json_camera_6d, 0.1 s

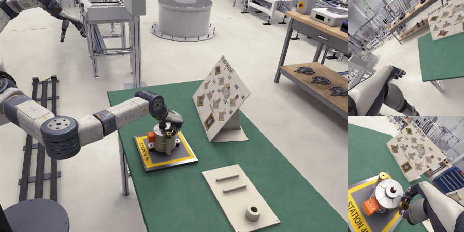R -21 70 1171, -5 83 56, 76 -33 56, 18, tips 14 30 124, 25 62 125, 7 63 125, -10 43 56, -22 42 51. L -488 -381 1396, -4 83 56, -71 37 -60, 96, tips 15 12 123, 21 -106 124, 4 -106 125, -13 -107 122, -28 -104 102. Camera 1714, 4 -83 -56
{"right": {"position": [-0.021, 0.070, 1.171], "rotation": [-0.652, -0.450, 0.611, 0.757, -0.334, 0.562], "gripper": 0.018, "thumb": [0.014, 0.030, 0.124], "index": [0.025, 0.062, 0.125], "middle": [0.007, 0.063, 0.125], "ring": [-0.010, 0.043, 0.056], "little": [-0.022, 0.042, 0.051]}, "left": {"position": [-0.488, -0.381, 1.396], "rotation": [0.699, 0.424, -0.575, -0.714, 0.367, -0.597], "gripper": 0.096, "thumb": [0.015, 0.012, 0.123], "index": [0.021, -0.106, 0.124], "middle": [0.004, -0.106, 0.125], "ring": [-0.013, -0.107, 0.122], "little": [-0.028, -0.104, 0.102]}}

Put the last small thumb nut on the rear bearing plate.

{"right": {"position": [-0.021, 0.071, 1.172], "rotation": [-0.321, -0.544, 0.775, 0.946, -0.149, 0.287], "gripper": 0.003, "thumb": [0.016, 0.043, 0.121], "index": [0.023, 0.054, 0.123], "middle": [0.006, 0.057, 0.123], "ring": [-0.011, 0.043, 0.056], "little": [-0.021, 0.042, 0.051]}, "left": {"position": [-0.487, -0.381, 1.396], "rotation": [0.700, 0.425, -0.574, -0.713, 0.368, -0.597], "gripper": 0.096, "thumb": [0.015, 0.012, 0.123], "index": [0.021, -0.106, 0.124], "middle": [0.004, -0.106, 0.125], "ring": [-0.013, -0.107, 0.122], "little": [-0.028, -0.104, 0.102]}}
